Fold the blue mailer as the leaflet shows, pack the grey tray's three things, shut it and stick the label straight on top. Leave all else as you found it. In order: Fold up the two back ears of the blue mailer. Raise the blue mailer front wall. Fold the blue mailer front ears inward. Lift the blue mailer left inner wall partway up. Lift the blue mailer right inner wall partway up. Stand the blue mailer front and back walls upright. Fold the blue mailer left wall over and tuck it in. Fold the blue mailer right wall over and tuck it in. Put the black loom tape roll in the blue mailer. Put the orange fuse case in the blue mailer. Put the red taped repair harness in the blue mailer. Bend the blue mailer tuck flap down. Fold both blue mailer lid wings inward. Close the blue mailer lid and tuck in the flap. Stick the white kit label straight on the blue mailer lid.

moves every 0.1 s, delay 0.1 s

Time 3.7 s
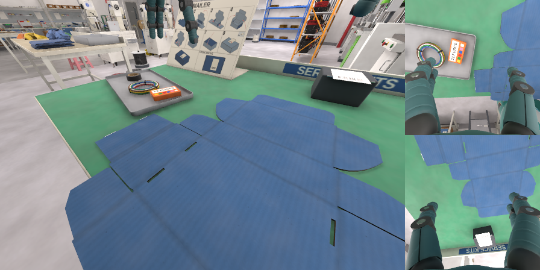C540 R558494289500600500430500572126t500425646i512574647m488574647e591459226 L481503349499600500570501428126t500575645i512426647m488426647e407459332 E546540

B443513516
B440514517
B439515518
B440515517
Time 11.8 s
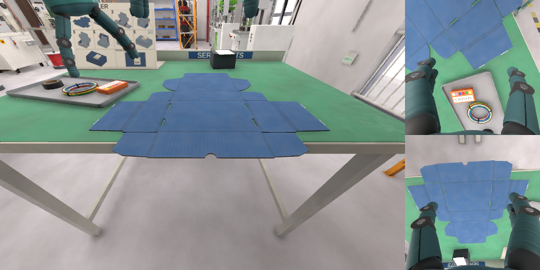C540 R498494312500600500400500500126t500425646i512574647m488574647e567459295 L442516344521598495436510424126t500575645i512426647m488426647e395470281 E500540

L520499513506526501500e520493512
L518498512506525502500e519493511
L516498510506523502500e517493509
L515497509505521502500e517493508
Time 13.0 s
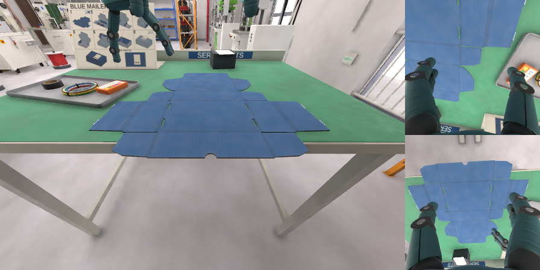C540 R498494312500600500400500500126t500425646i512574647m488574647e567459295 L459514355512599500401512500126t500575645i512426647m488426647e415463292 E500540

hold
L500500500
hold
R502501501t500505500i500495500m500495500 L500501500t500495500i500505500m500505500
R508506507t500512500i500488500m500488500e510497499 L500503500t500488500i500512500m500512500
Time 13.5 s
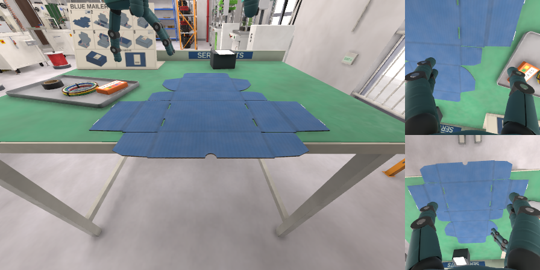C540 R498494312500600500400500500126t500425646i512573647m488573647e567459295 L460514355512599500401512501126t500575646i512426647m488426647e415463292 E500540

R514511512500500501500t500511500i500489500m500489500e517494498 L500506501t500488500i500512500m500512500
R516513514t500509499i500490499m500490499e519493497 L501507501t500490500i500511500m500511500
R516513515500500501500t500507499i500489499m500489499e518494496 L501507501t500493500i500511500m500511500
R516512515500500502500t500506500i500489500m500489500 L500507500t500495500i500511500m500511500
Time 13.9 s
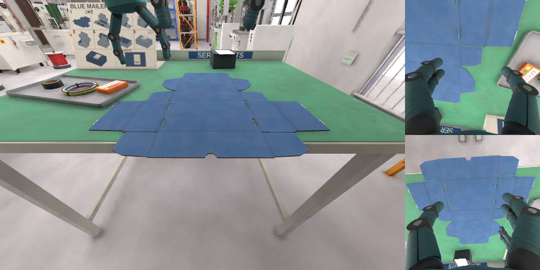C540 R503498316499600500400499500105t500438646i512560647m488560647e572457294 L460516356512599499401512501105t500562646i512440647m488440647e415464292 E500540

R516512515t500506500i500488500m500488500 L500507500t500495500i500511500m500511500
R517514514500500501500t500507500i500487496m500487496 L501507500t500494499i500511497m500511497
R517513514t500508500i500488492m500488492 L500507501t500492500i500511493m500511493
R516513514500500501500t500508500i500487485m500487485 L500507501t500492500i500512487m500512487
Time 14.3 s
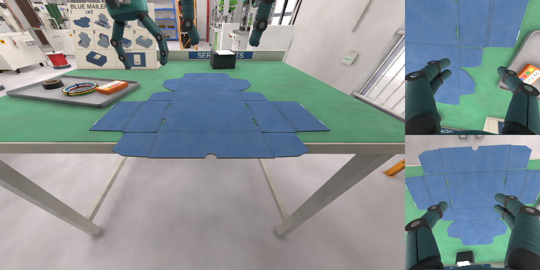C540 R511504324496600500400496500078t500447645i512543644m488543644e580459293 L460519356512599500401512501081t500553646i512456645m488456645e416466292 E500540

R516513515t500509497i500496493m500496493 L501507500t500491497i500509489m500509489
R516513515500500501500t500509493i500496493m500496493 L501507500t500491494i500504493m500504493
R516513514t500509490 L501507501t500491491i500502496m500502496
R517513514501500501500t500507492 L500507501t500492490i500501497m500501497
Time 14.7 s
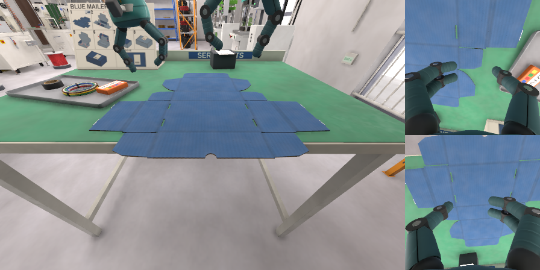C540 R518510330495600500400495500057t500459641i512533633m488533633e584463291 L460522356512599499401512501058t500542642i512467633m488467633e417468292 E500540

R517513514t500504494 L500507501t500496494
R516513514500501501500t500503495 L500507501t500498495
R516513515500501501500t500503497 L500506500t500498496
R516513515500500501500t500502502i500497499m500497499 L500506500t500498501i500502500m500502500
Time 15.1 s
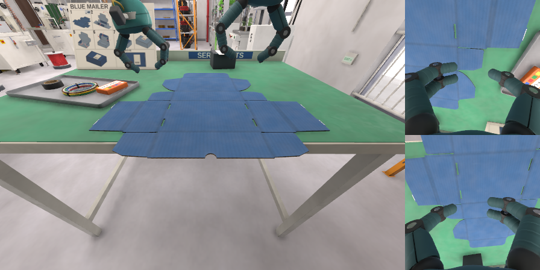C540 R525516337493600500400493501049t500465632i512532631m488532631e587466290 L460525357512599499401512501050t500535632i512468631m488468631e417469292 E500540

R516512514500500501500t500500501i500500499m500500499 L501507501t500496502i500504499m500504499
R516513514500500501500t500501498i500500499m500500499 L501507501t500499498i500499500m500499500
R516513514501500501500i500501500m500501500 L501507500i500499500m500499500
R516513514501500501500t500500497 L501507500
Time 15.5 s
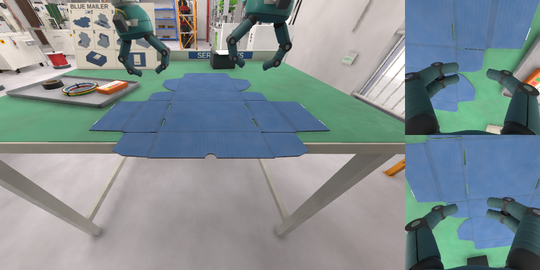C540 R533522343492600500400492501047t500467631i512531630m488531630e589469289 L461528357512599500401512501046t500532631i512469630m488469630e418471292 E500540

R516513514500500501500 L500507501
R516513514500500501500 L500507501
R516513515500500501500 L500507500
R516513515500500501500 L501506500
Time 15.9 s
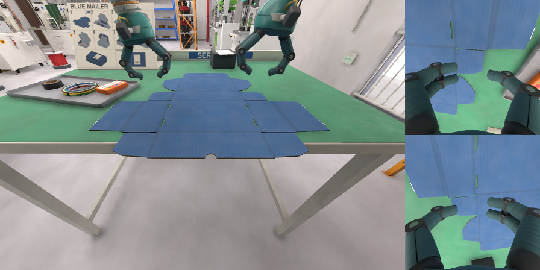C540 R540527349490599500401490501048t500467629i512531630m488531630e589471289 L461532357512599499401512501048t500533630i512469630m488469630e418472292 E500540

R516513514500500501500 L501506501
R517513514 L500507501
R515511513501500501500 L500506501
R508506507
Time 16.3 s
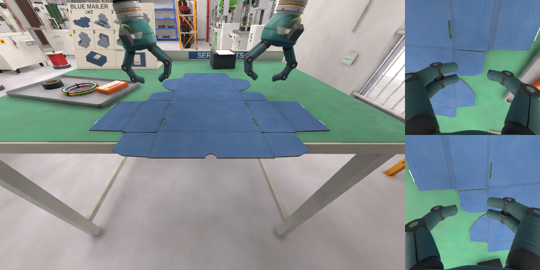C540 R546533355489599499401489501048t500467629i512531630m488531630e587473289 L461534357512599499401512501048t500533630i512469630m488469630e419473292 E500540

R502502502 L501501500
hold
hold
R499513501 L498513500
